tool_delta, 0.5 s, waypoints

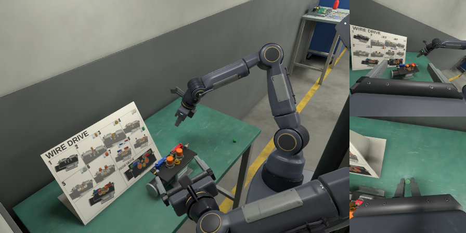R 0 716 941, -36 92 17, 43 0 90, 15. L -1 520 464, -33 21 92, 89 -26 38, 110. Base. Camera 1664, -1 59 81, 100 2 0

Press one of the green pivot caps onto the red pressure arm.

R457407464503499491485 L500499500500500500500 B500500500
